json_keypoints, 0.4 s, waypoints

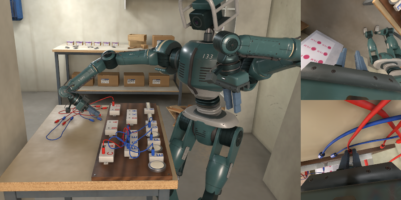R 327 -469 875, -61 49 -62, -63 -78 1, 11. L 413 333 1142, -24 11 -97, -39 -92 -1, 26. Base. Camera 1209 678 1432, -72 -62 -31, -66 75 3
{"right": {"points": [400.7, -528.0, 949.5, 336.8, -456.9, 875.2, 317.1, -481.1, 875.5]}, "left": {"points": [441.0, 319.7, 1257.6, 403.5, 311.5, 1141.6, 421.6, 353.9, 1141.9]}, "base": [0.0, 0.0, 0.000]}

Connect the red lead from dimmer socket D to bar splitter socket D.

{"right": {"points": [354.9, -499.1, 1059.4, 331.8, -440.4, 956.4, 309.1, -455.3, 956.6]}, "left": {"points": [440.9, 319.3, 1257.8, 403.4, 311.2, 1141.8, 421.5, 353.6, 1142.2]}, "base": [0.0, -0.1, 0.000]}
